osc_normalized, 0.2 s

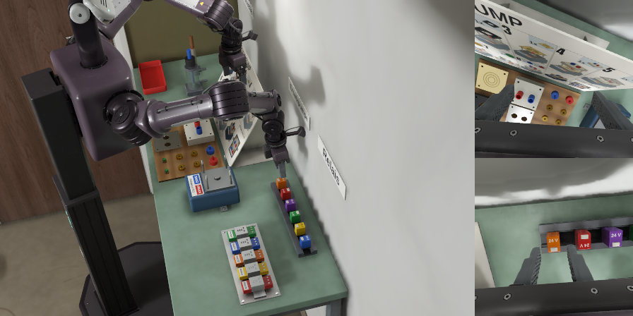R 499 -290 98, 8 -2 -100, -28 -96 0, 37. L 512 25 267, 0 0 -100, 0 -100 0, 110. Base. Camera -224 -1525 1451, 31 67 -67, 88 -48 -7

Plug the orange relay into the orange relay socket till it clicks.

[0.003, 0.004, -0.123, 0.006, 0.013, 0.000, 0.48, 0.000, 0.000, 0.000, 0.000, 0.000, 0.000, -1.00, 0.000, 0.000, 0.000]
